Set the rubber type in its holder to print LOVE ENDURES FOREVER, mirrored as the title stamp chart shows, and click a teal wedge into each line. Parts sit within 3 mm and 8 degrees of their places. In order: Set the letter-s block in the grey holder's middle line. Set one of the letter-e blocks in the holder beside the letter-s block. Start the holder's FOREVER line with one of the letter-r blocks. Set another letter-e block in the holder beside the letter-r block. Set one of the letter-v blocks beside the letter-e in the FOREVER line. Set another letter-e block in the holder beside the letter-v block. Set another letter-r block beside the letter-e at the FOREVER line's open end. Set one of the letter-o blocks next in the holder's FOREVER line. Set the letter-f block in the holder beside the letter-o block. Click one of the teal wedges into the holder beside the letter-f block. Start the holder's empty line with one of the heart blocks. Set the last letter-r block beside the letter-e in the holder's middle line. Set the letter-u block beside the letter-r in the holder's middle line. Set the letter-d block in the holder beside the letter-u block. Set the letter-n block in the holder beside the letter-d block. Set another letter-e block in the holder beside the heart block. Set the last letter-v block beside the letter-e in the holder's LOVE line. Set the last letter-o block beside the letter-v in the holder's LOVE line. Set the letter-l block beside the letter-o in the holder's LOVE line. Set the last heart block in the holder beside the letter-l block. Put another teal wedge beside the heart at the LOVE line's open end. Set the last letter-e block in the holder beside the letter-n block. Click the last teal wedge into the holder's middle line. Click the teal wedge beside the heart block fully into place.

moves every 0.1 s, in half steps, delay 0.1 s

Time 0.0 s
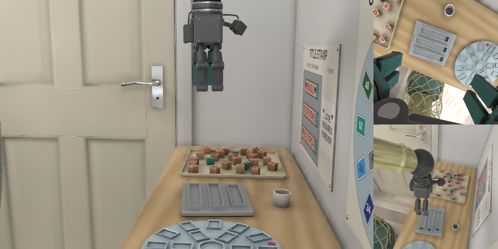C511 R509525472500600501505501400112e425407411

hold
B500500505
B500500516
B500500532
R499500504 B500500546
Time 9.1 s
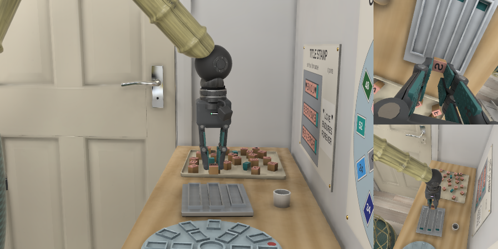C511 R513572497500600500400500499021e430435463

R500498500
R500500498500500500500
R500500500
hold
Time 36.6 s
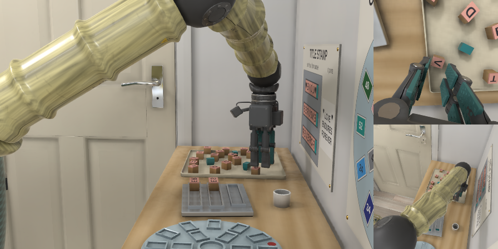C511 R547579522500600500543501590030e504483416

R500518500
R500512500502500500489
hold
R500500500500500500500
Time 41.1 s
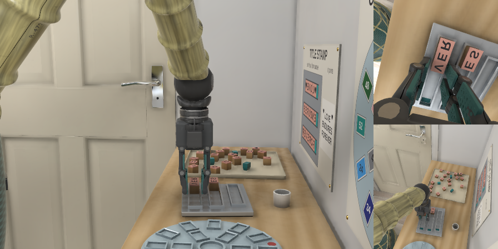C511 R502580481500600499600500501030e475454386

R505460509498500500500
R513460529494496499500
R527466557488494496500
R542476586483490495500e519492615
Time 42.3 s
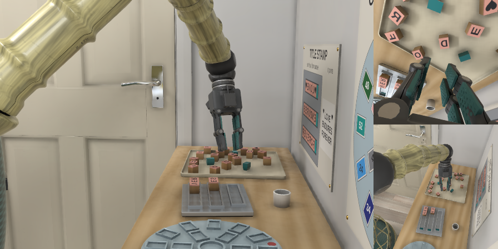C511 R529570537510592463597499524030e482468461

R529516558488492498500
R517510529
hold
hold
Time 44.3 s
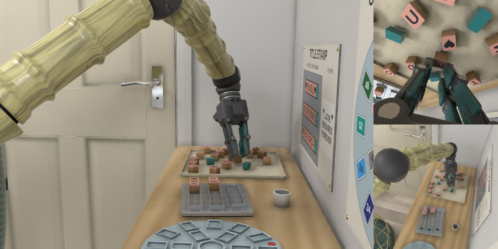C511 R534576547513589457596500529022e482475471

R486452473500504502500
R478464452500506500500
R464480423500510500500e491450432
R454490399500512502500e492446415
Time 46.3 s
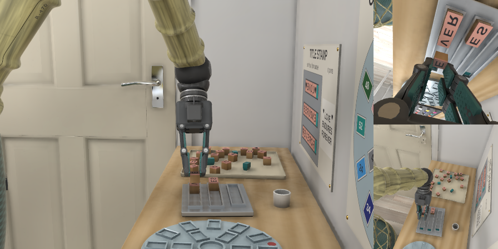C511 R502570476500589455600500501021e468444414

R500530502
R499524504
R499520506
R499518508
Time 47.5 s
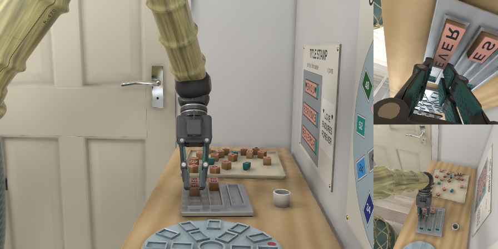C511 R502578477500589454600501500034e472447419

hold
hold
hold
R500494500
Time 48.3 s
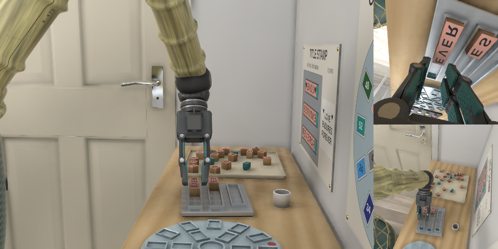C511 R502573478500589455600501500030e470445416

R505470554506502499500
R508482583509502497500e508508536
R512494610512502498500e519518554
R515502626516504499500
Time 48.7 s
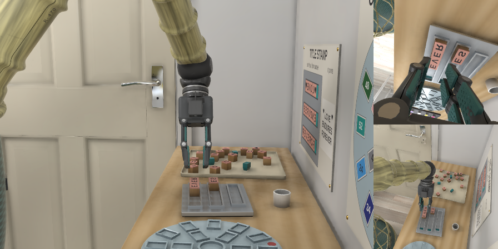C511 R503568494500592461600500499030e471447424

R516504633518504499500
R516502636518504499500
R515502638519504497500e520534574
R515504638519504497500e520538574
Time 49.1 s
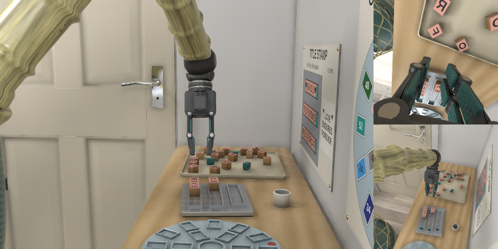C511 R507569523499596472600499495030e475453441

R516506636518504499500e516538574
R514504636518504499500e514540575
R514504636519504497500e512542575
R516508636519504497500
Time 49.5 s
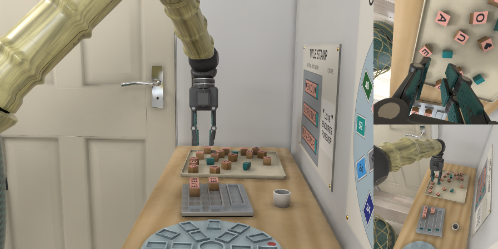C511 R510570552499599484600499492030e478462457

R516512636518504499500
R515518626518504499500
R514524610516504499500
R510522583512502498500
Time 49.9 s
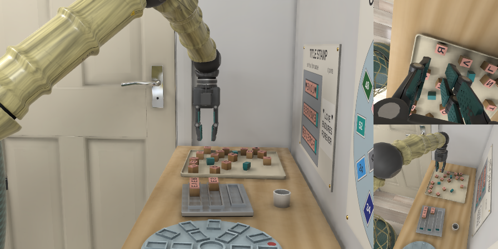C511 R513573579499600495599501489030e479473474

R505520556509500497500
R503512529507500497500
hold
hold
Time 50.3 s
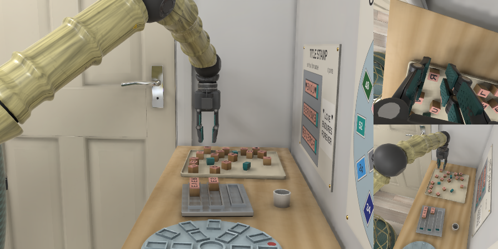C511 R513576587500600499599500489030e479477479

R500500500
hold
R500506500e507508497
R498516500
R498524502
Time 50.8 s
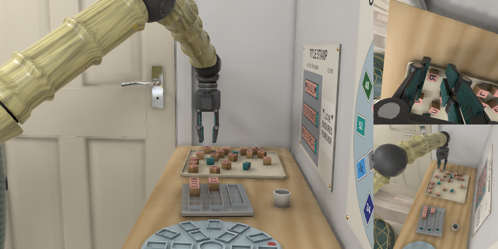C511 R513577587500600500599500489030e479478479

R498526502
R498524500
R500516498
R500506500500500500489
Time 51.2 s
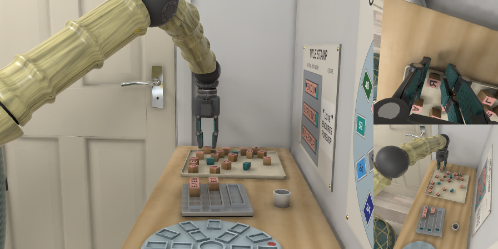C511 R513582587500600500599500489030e480480480

hold
hold
R500500500
hold
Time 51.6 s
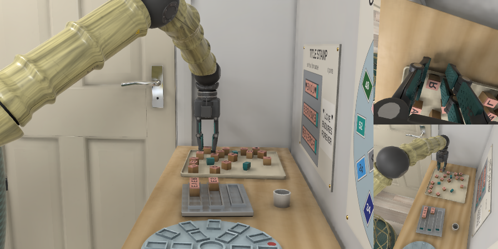C511 R513582587500600500599500489021e480480480

hold
R500494500500500500496
R500480500
R500464500
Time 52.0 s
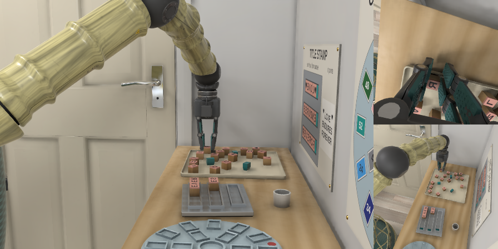C511 R513581587500600500599500489021e480479480

R498450498500502500500
R497450483500512500500
R496456463500528500500
R493472434500548500500e486444449
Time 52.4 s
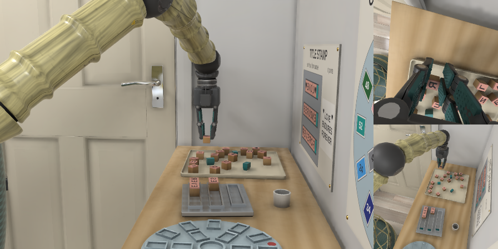C511 R513571583501600500598500479021e477472476

R489486407500568502500e478432436
R489496387500584502500e463422433
R487498374500594502500e448418435
R485498370500596500500e439420439
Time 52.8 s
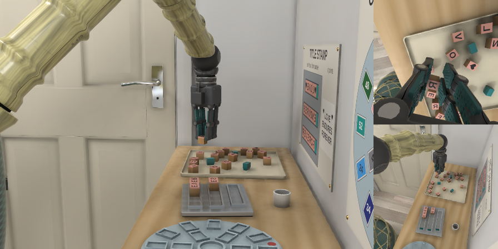C511 R510569560500600501569501428021e469456462

R486498368498596500500
R486498366498598502500
R486498366498600502500
R486498366498600502500
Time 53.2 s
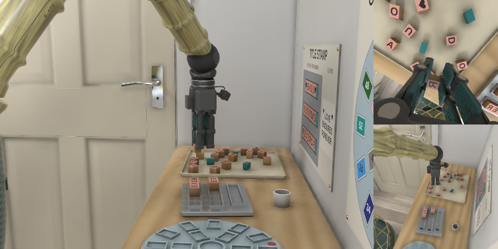C511 R508569532500600501503501400021e454441451

R483498369498598502500e421452473
R483500369498598502500e423458477
R486500368498598500500e421464485
R486500368498596500500
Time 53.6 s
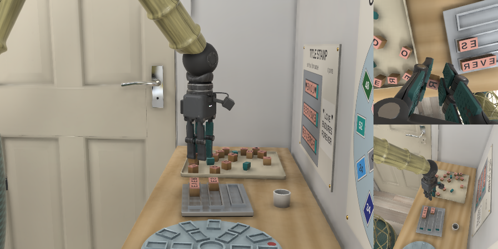C511 R505569503500600501436501424021e437432445

R486504368496598501500
R486508378496592501500
R489510395498580500500
R492510417498560500500
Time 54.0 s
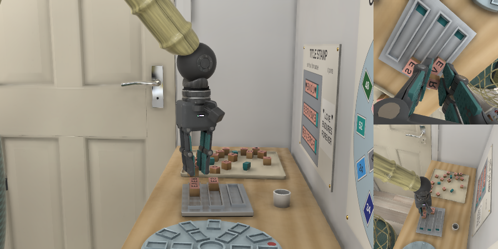C511 R502571478500600501402500480021e425428445

R495510446498538502500e488498510
R498506473498522502500e496500510
Re497500506
hold
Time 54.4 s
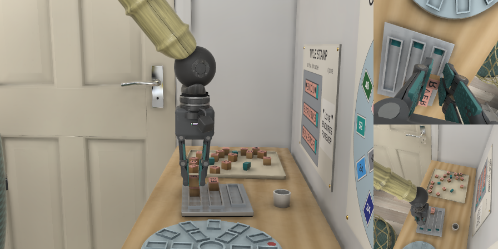C511 R502572470499600501400499500021e423427446

hold
R500500500
R500506500502500498500
R504516499505500497500
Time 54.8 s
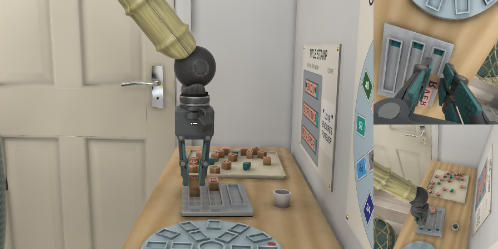C511 R502573470499600501400499500021e423427446

R504522501505500497500
R502524502
R499522506
R499520508
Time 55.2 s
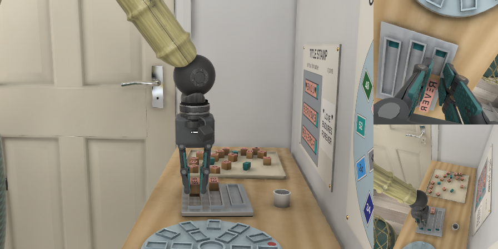C511 R502577470501600503400501500021e428429446

R499516506
R499512504
R502510502
hold
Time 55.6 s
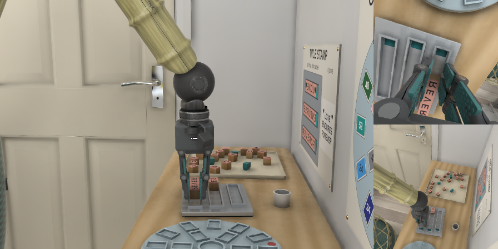C511 R502580471501600503400501500021e429429447

R500502500502500500500
hold
hold
hold
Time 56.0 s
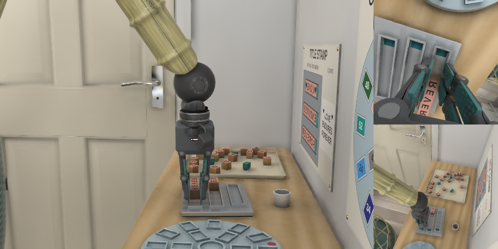C511 R502580471500600504400500500021e430429446

R500502502498500500515
R500502502500500500509
hold
R500498498
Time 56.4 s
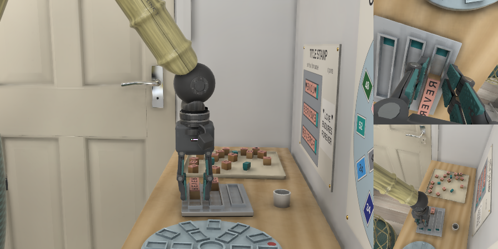C511 R502581471500600504400500500030e430430446

hold
hold
R500494500
R500484500
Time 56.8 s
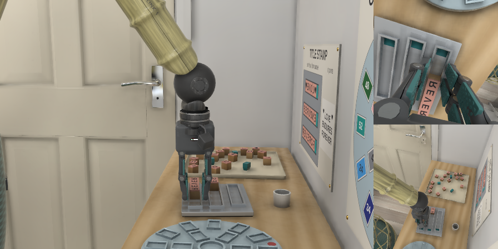C511 R502580471500600504400500500030e430429446

R500472502498496500500
R501462508498492500500
R505460521496480499500e479492490
R508468536494464497500e492496497
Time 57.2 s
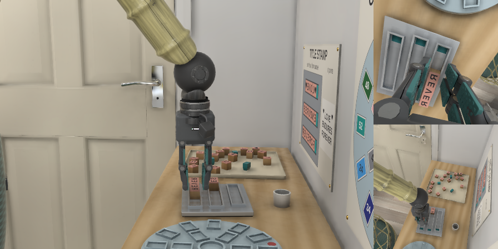C511 R503573473501600502400501492030e425428445

R513480555492444497500
R518490576488424498500
R520496588486410502500
R521498593483404503500
